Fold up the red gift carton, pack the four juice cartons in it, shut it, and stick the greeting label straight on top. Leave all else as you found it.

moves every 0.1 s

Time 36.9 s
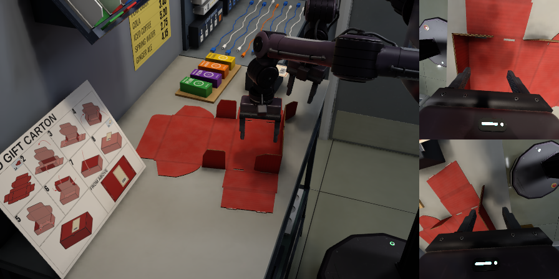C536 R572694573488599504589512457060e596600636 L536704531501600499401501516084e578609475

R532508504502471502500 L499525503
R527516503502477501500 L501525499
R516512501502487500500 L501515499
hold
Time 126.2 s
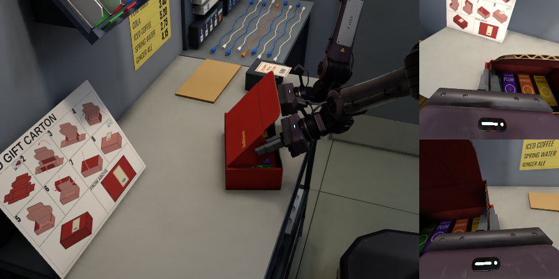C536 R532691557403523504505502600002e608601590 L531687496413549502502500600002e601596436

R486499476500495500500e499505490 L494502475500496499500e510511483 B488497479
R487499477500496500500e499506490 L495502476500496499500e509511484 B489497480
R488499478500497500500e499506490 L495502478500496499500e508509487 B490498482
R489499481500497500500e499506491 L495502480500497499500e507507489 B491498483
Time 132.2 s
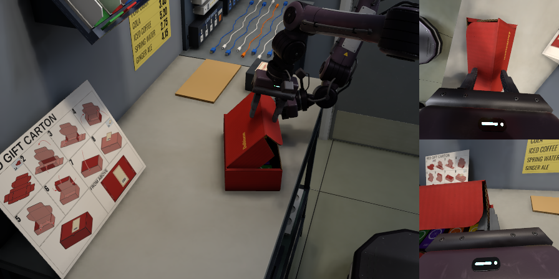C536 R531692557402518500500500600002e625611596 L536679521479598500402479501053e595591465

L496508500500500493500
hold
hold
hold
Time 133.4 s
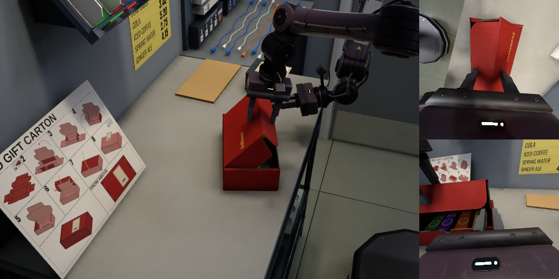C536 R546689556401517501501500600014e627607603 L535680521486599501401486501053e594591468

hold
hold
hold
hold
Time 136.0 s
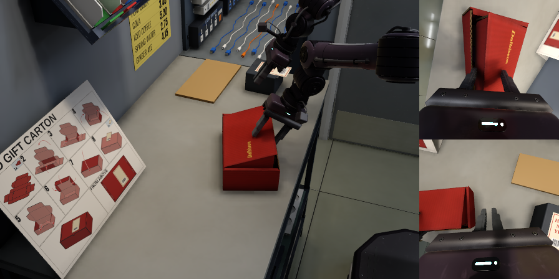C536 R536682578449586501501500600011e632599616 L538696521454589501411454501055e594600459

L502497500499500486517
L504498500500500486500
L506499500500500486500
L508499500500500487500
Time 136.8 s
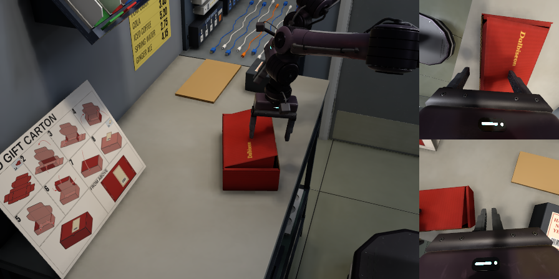C536 R536682578450586501501500600011e632599616 L542695521493600500400493502089e592600467

L507515500500500497500
L506515500500500498500
L505513500
hold
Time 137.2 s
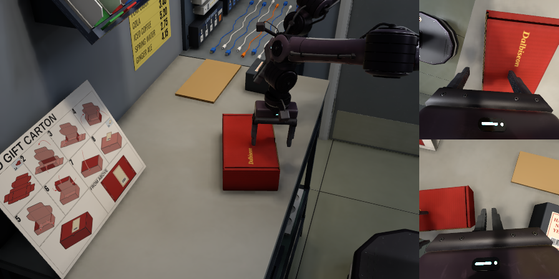C536 R536682578450586501501500600011e632599616 L544701521496600500400496502088e592603468

hold
hold
R514501513493513503515 L501490500
R526503525485526507500 L500479498500500500460
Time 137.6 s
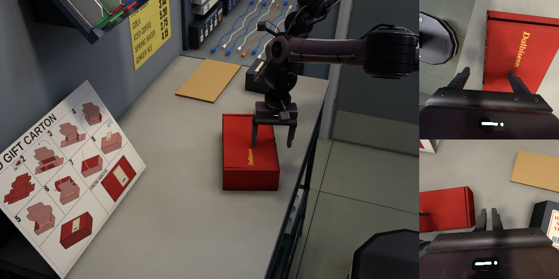C536 R538682579448586501510504599011e633600620 L543700521496600500400496502088e592603468

R530502530482530508500 L499473498500500500460
R530502529482530508500 L498475496500500501460
R529503528483530508500e524512533 L492479490
R528504527483530508500e524512529 L488483485500500502500
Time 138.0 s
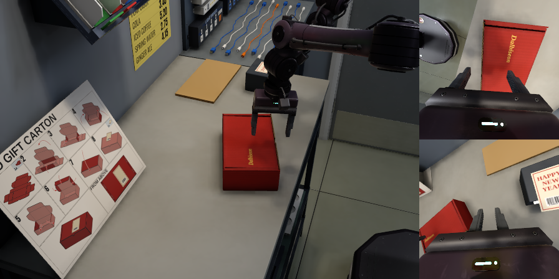C536 R551683593439579505550533580026e645605639 L541689519495600500400495502076e593598465

R528503527483530508500e524513526 L487484484500500503460
R529503528483530508500 L487485484499500503460
R530504529483529508500 L486485484500500502465
R530504530483529508500 L486486484500500502500
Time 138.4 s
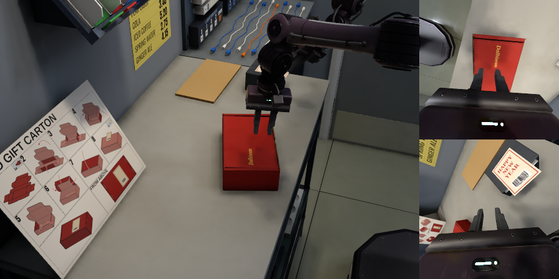C536 R563685605434573514572558539026e657611651 L535683511492600500400492502018e595595462

R530504530483530507500 L486487484500500503500e502494500
R530503529483530507500 L486487483500500503500
R530504528483530508500e523508511 L486486483500500503500
R528503526484528508500 L487487484500500503500
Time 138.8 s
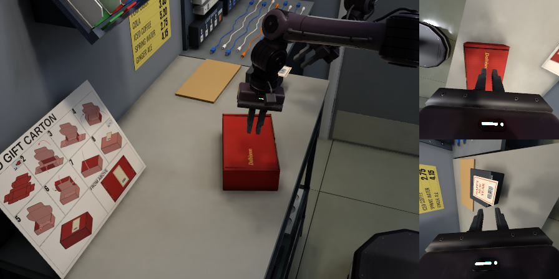C536 R576687619434571526570570487026e669615658 L528677504488599501401488502012e596593460

R518502516490517504500 L493492490
R506500505497506501500
hold
hold
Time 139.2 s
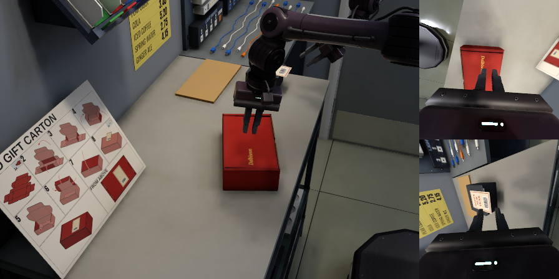C536 R581687623436571530564571470026e673617659 L526675502486599501401486502012e596592460

hold
hold
L503498500
L503497500
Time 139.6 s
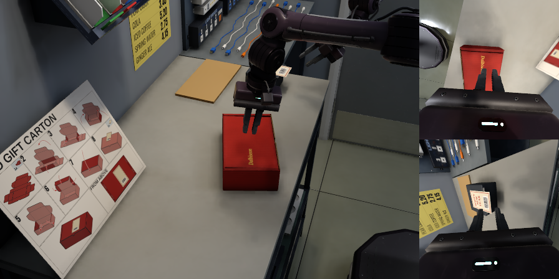C536 R581687623436571530564571470026e673617659 L526675502486599500401486502012e597592460

R501499499 L503497501
hold
hold
L502500499
hold
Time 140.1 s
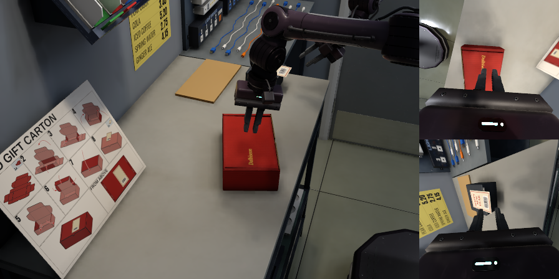C536 R581687623436571530564571470026e673617659 L526675502486599500401486502012e597592460

R499503500501499503500
R493512500504498510500
R490517501506499514500e503507500
R492516503506500514500e496499499
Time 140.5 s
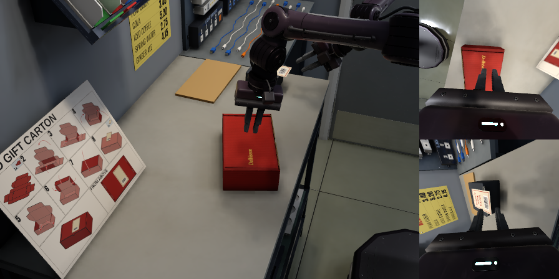C536 R577693623426559533554581476026e674619659 L527675502486599500401486502012e597592459

R492513504506499514500e488492495
R489513506506499513500e478495491 Le498501505
R484512508505500511500e472501487
R480509509503499508500e481509490
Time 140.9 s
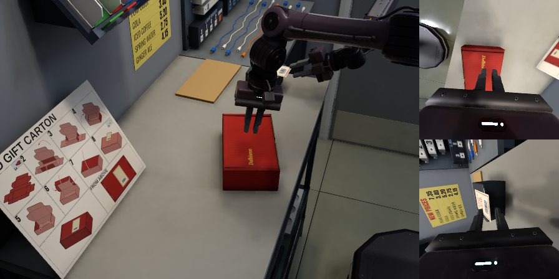C536 R571699626417543536539590483026e666617656 L526675502486599500401486502012e597592460

R479505509e493515496
R487502507e500512499
R496499503
hold
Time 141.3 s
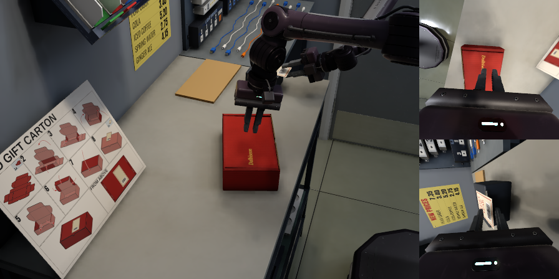C536 R566700628416541536538591484026e665621655 L526675502486599500401486502012e597591459

R501499499501500500494
hold
hold
hold
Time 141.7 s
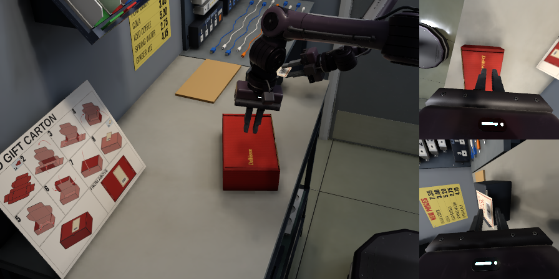C536 R565700628416541536538591484024e665621655 L526675502486599500401486502012e597592459

R502499500
R502499500500500500494
hold
R501499500500500500495
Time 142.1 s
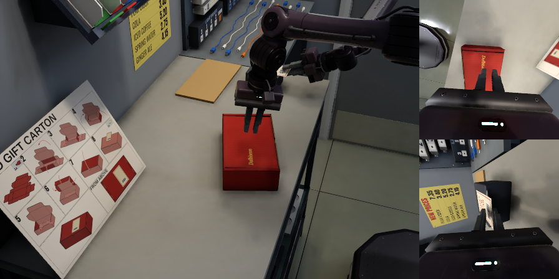C536 R566700628416541536538591484009e665621655 L526675502486599500401486502012e597592459

hold
R501500500500500500497
hold
R502502499500500500497
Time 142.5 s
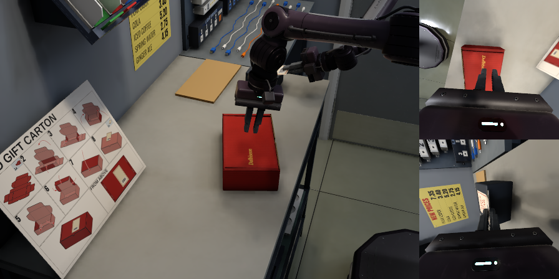C536 R565699628416540537537592484002e665621655 L527675502486599501401486502012e597592459

R502502499
hold
hold
R504501498
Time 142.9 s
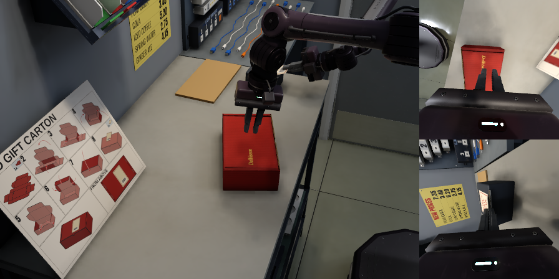C536 R565699628416539537536592485000e664621655 L526675502486599501401486502012e597592460

R506493497e513506506
R509482496e520504509
R512472495
R511465492
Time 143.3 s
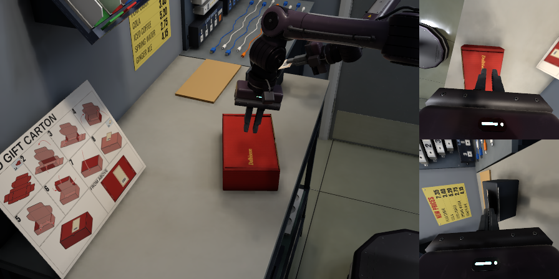C536 R569690627416541536538591484000e671621658 L527674502486599501401486502012e597592459

R509462486500499500500
R500472474500497500500
R488488461500496500500e477507491
R481497452500495500500e465512484
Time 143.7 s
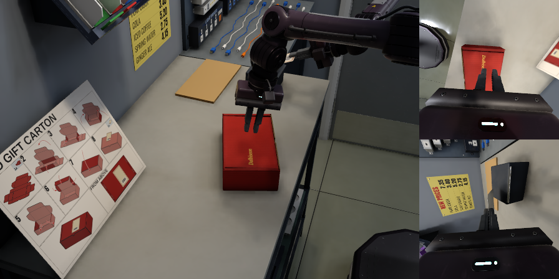C536 R566680613414541532538591486000e671621658 L527675502486599500401486502012e597592460

R480499451500495500500e465515481
R481500451500495500500
R482499451500494500500
R482499452500494500500
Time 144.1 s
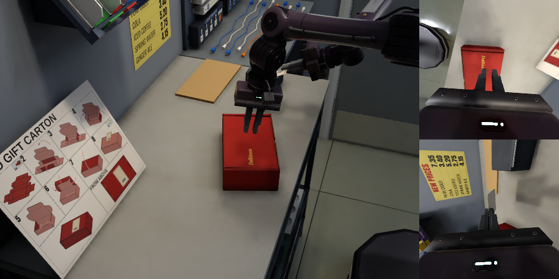C536 R557680591412541525540591489000e656628649 L526675502486599501401486502012e597592459

R481499453500494500500
R481499453500494500500
R481500452499494500500
R481499452499495501500
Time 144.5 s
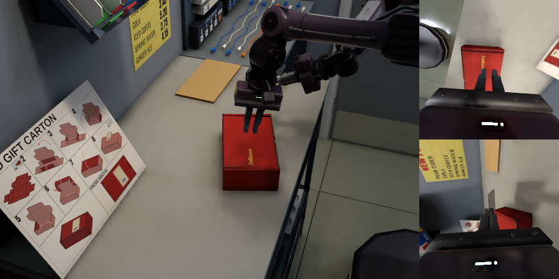C536 R548680570411541517541591492000e645634636 L526675502486599501401486502012e597592459

R482499453500495501500e475503465
R482498453500494500500e477501464
R482498453500494500500e480502463
R482499453500494500500
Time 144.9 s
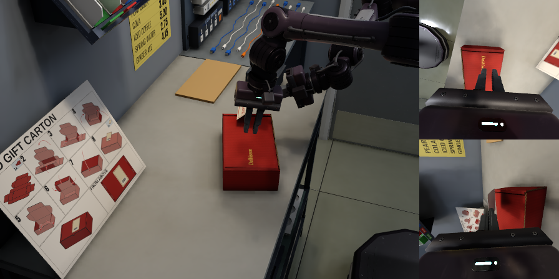C536 R539680548409541510541591496000e634635620 L526675501486599501401486502012e597592459

R482499453500494500500
R482499453500494500500
R482499454499495501500
R488498468499496501500
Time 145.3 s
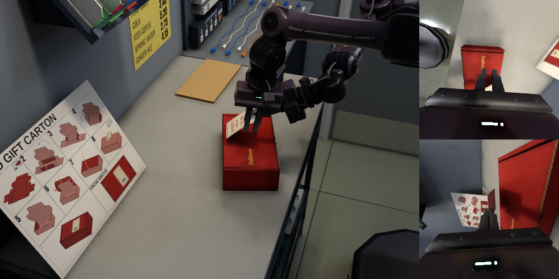C536 R530680527409541502541591499000e629636601 L526675501486599501401486502012e597592459

R497498488500498500500
hold
hold
hold
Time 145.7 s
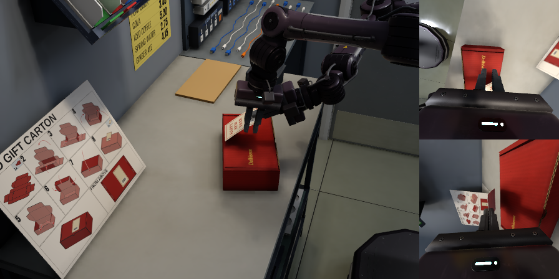C536 R530680526409541502541591499000e628636599 L526675502486599500401486502012e597592460

hold
hold
R501500501
R501499502
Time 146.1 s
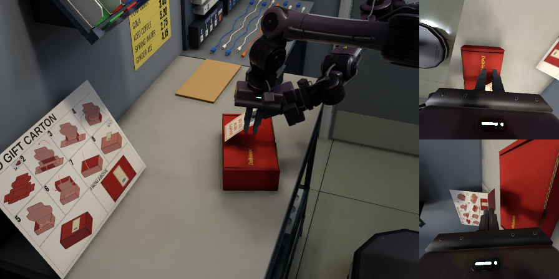C536 R530680526409541502541591500000e628636599 L526675501486599501401486502012e597592459

R501499502
hold
hold
R507506500500500503500
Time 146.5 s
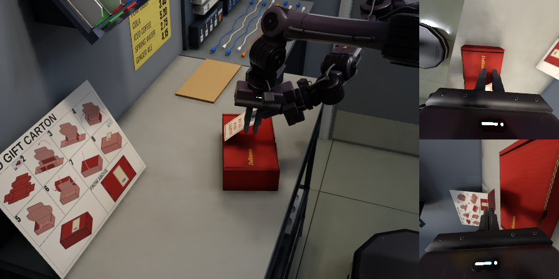C536 R530681526408540502540592499000e628636599 L526675502486599501401486502012e597592459

R512514500500500506500 L501499503
R514517502500500507500 L498502515500500499500
R513516502500500507500 L494506529499500498500
R512518502 L492507536499500497500
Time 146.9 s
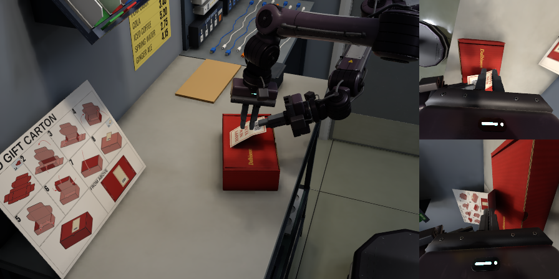C536 R535689526405531502531595500000e628636599 L524677510489599500401489502012e594593467

R511519501 L492508536500500497500
R510520499 L493510532500500498500
R509518498 L494513529500500498500
R506511499 L496520522
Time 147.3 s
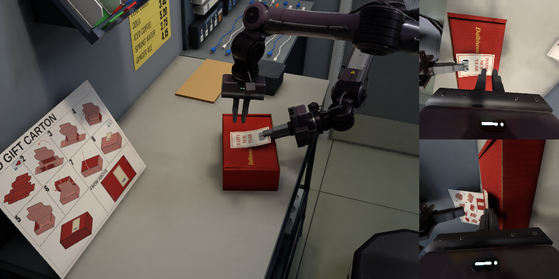C536 R539697526405531501531595500000e629638597 L520682524493600500400493502012e591599487

L499529514
L501534505500500500500
L502532501
L502519500
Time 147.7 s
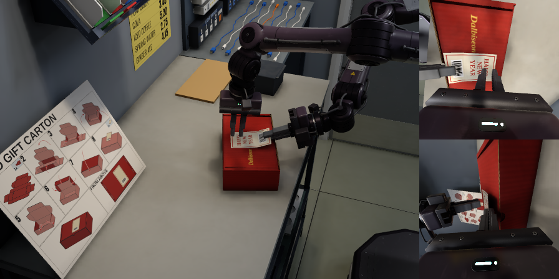C536 R539698526405531501531595500000e629638596 L519695526494600500400494502012e590609493

L503505500
hold
L503498500
hold
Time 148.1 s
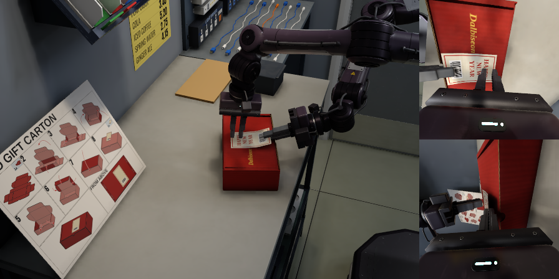C536 R539698526405531501531595500000e629638596 L519697526493600500400493502012e590609493

hold
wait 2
R501499502
L504499499
hold
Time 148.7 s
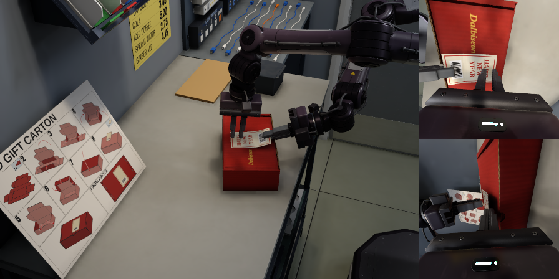C536 R539698526405531501531595500000e629638597 L519697526493600500400493502012e590609493

L503499500
hold
hold
L503508500
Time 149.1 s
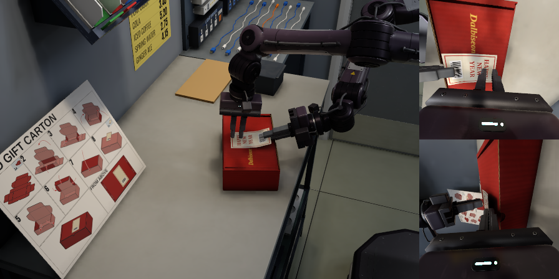C536 R539698526405531501531595500000e629638597 L519697526493600500400493502012e590609493

L503515500
L503511500
R501499502500500500512
R502498502
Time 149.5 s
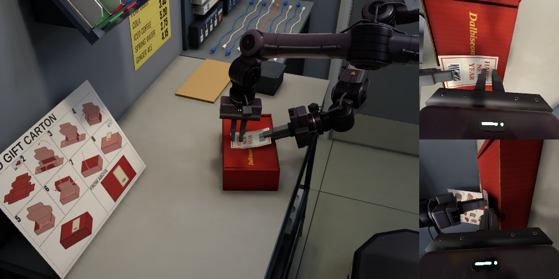C536 R539697526405531501531595500000e629638597 L519700526493600500400493501012e590612494

R502497502
R502496502
R504495502500501500500
R514491507500501498500
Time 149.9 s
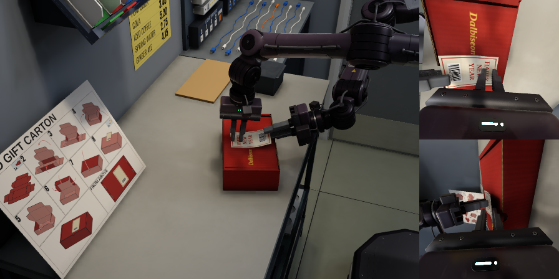C536 R540695527405532502532595500012e629638598 L519700526493600500400493501012e590612494

R524488515500500495500
R517486528500500491500e509498540
R506487539500500488500 L503504501
R500489543499500487500 L504498500
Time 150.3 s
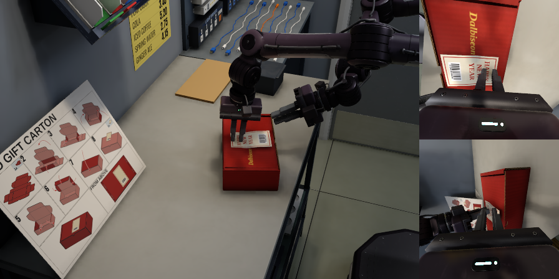C536 R546690541411546502546589500012e633638614 L519700526493600500400493502011e590612494

R500490544499500486500 L507494500
R501488544500500486500 L520494499
R502488544500500486500e514510517 L532496499e499485468
R503488543500500486500 L525503499
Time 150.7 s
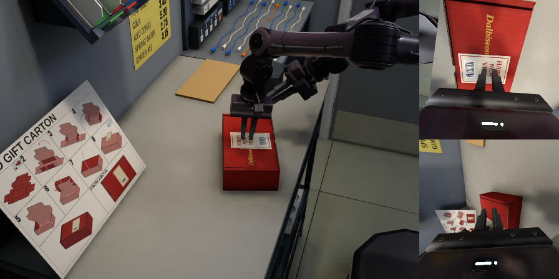C536 R545685560423564501564577499012e641644626 L528699526493600500400493502012e590606483

R503489540500500487500 L511509499
R500494526500501492500 L504508501
L502503501
R500500500 L503498501
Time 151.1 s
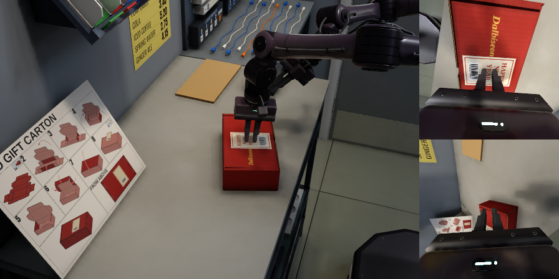C536 R545683569429571501571571499012e643644628 L529700526493600500400493501012e590607481

L506493501
L519493500
L531497499
L525505500
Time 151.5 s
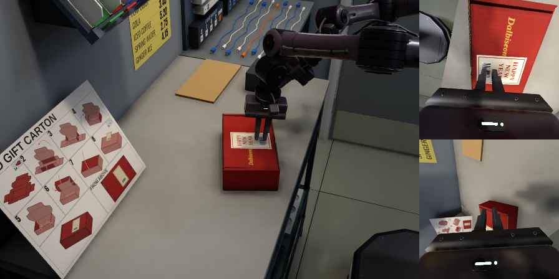C536 R545683569429571502571571499012e643644628 L538699526493600500400493502012e590604475

L510510500
L502508500
hold
hold
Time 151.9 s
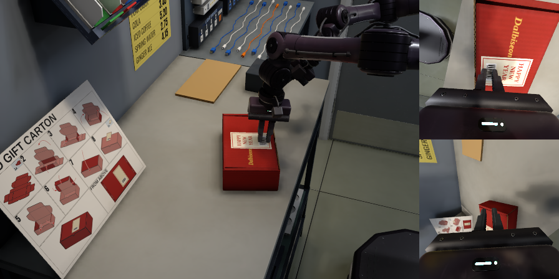C536 R546683569429571502571571499012e643644628 L539701526493600500400493502012e590605474

R501500500
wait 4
R500500500
hold
R500499499
hold
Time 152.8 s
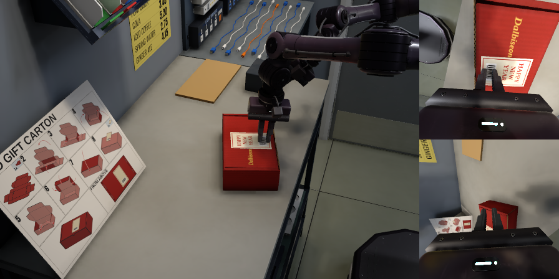C536 R545683569429571502571571499012e642644628 L539701526493600500400493502012e590605474

hold
hold
R504497502500500500540 L501488500
R507494503500500500540 L503472498500500500540
R510491504500500500540 L515463490500500500540
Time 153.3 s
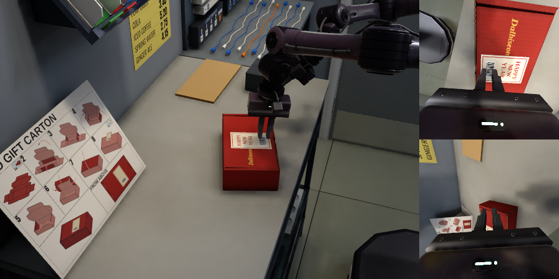C536 R546682569429571502571571499017e643644629 L539695526493600500400493502012e591603472

R511490503500500500540 L529465480500500500540e510481468
R511491502500500500528 L534466475500500501540e514480464
R510492502 L534467474500500500540e517477467
R508493504 L534468475500500499540e519478470
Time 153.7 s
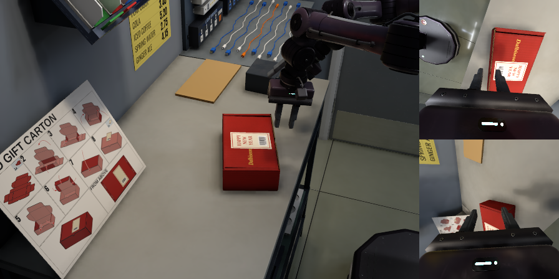C536 R550679570429571501571571499060e644644631 L552680516492600500400492502034e598593456

R507494504 L531471477e520479474
R505497503 L520483486e513486487
L507494496
L501499501
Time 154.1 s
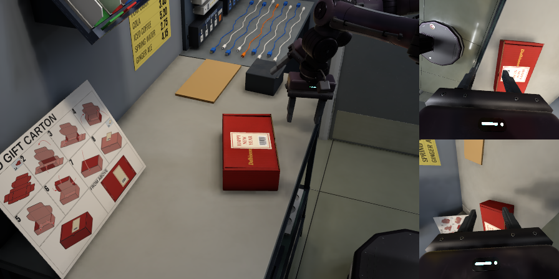C536 R552677571429571501571571499060e645644631 L561672509493600500400493502060e604587448

hold
hold
R503498500
hold
